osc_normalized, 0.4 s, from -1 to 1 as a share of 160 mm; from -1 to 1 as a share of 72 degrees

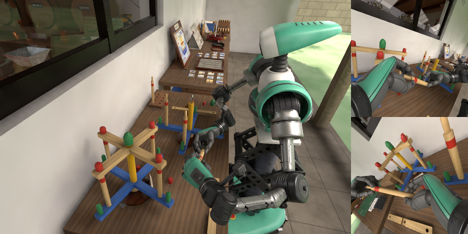R 328 331 176, -5 96 -28, 99 1 -14, 10, tips 16 35 123, 24 60 125, 7 61 125, -10 43 56, -22 42 51. L 332 457 248, -4 -86 -52, -90 26 -36, 10, tips 15 -34 124, 24 -58 125, 6 -60 125, -10 -41 57, -22 -42 51. Base. Camera 317 978 774, 17 -81 -56, -98 -22 2

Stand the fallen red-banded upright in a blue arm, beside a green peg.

[0.000, 0.000, 0.000, 0.000, 0.000, 0.000, 0.77, -0.016, -0.146, 0.057, 0.012, 0.078, 0.027, 0.005, 0.087, 0.038, 0.000, 0.000, 0.000, 0.000, 0.000, 0.000, 0.000, 0.000, 0.000, 0.000, 0.000, 0.000, 1.00, 0.000, 0.000, 0.000, 0.000, 0.000, 0.000, 0.000, 0.000, 0.000, -0.003, -0.008, -0.001, 0.000, 0.000, 0.000, 0.000, 0.000, 0.000]
